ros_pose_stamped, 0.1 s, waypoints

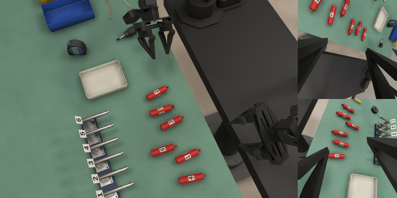R 365 -170 232, 12 75 -65, 78 33 52, 66. L 269 153 255, 39 -44 -81, 12 -85 51, 66. Camera 539 284 976, -11 -39 -91, -94 35 -4
right_pose: {position: {x: 0.3650, y: -0.1702, z: 0.2319}, orientation: {x: -0.423, y: -0.805, z: -0.395, w: 0.131}}
right_gripper: {position: 0.0660}
left_pose: {position: {x: 0.2687, y: 0.1529, z: 0.2552}, orientation: {x: 0.946, y: 0.112, z: 0.174, w: 0.251}}
left_gripper: {position: 0.0660}

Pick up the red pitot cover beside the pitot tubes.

right_pose: {position: {x: 0.3909, y: -0.1595, z: 0.2174}, orientation: {x: -0.335, y: -0.848, z: -0.405, w: 0.070}}
left_pose: {position: {x: 0.2770, y: 0.1466, z: 0.2460}, orientation: {x: 0.928, y: 0.228, z: 0.152, w: 0.251}}
